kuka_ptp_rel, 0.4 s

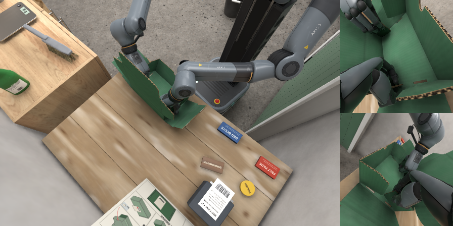R joints 42 39 -48 82 82 -55 -66, 622 -100 49, 26 2 -96, -3 100 1, 0, tips 17 41 123, 24 56 124, 6 53 124, -13 51 120. L joints 33 21 -43 79 30 -65 -24, 617 101 4, 12 38 -92, -48 83 29, 0, tips 12 -29 110, 24 -42 102, 6 -45 64, -14 -43 56. Torso joints 709. Base. Camera 782 319 754, -20 -27 -94, -76 65 -2

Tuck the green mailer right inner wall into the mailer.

R: PTP_REL {A1 -0.14, A2 0.21, A3 0.07, A4 0.26, A5 0.03, A6 -0.02, A7 0.00}
R: SET_thumb({thumb_x -1.3, thumb_y -1.1, thumb_z 1.1})
R: SET_index({index_x 0.1, index_y -1.0, index_z -0.2})
R: SET_middle({middle_x 0.0, middle_y 1.7, middle_z 0.8})
L: PTP_REL {A1 1.05, A2 -1.23, A3 -0.47, A4 -1.27, A5 -0.36, A6 -0.06, A7 0.62}
SET_base({forward 0.0, left 0.0, turn_left 0.05})
